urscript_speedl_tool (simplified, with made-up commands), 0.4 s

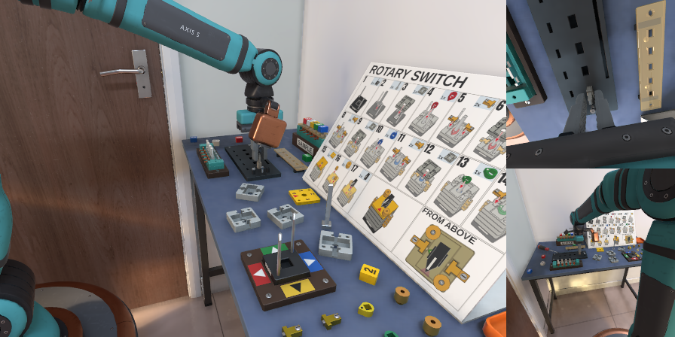R 17 291 748, 0 100 0, 95 0 32, 15. Camera 1119, 0 40 91, 100 0 0

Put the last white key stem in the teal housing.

speedl(in_tool([0.000, 0.000, -0.017, 0.00, 0.00, 0.00]), a=5)
rq_move(255)
